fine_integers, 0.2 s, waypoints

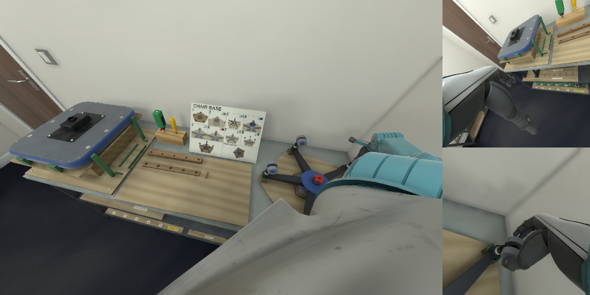R 85 -856 139, -5 0 -100, 8 -100 -1, 57, tips 15 11 124, 21 83 126, 4 83 125. L 367 421 349, 0 0 -100, -100 0 0, 96, tips 15 12 123, 21 -106 124, 4 -106 125. Base. Head -34 48. Camera 96 -44 720, 55 -37 -74, -56 -83 0
8468,-85628,13882,-31311,-1334,711,5738,1477,1068,12423,2116,8306,12561,410,8306,12541,36651,42148,34885,22213,-22213,-4,9600,1518,1199,12310,2120,-10567,12424,411,-10621,12529,0,0,0,-5945,8381

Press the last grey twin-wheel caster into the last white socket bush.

8532,-85428,16938,-31306,-1325,709,5531,1478,1156,12423,2105,8255,12561,408,8260,12550,36631,42169,34884,22214,-22215,0,9600,1517,1199,12310,2120,-10567,12424,411,-10621,12529,7,9,0,-5931,8381
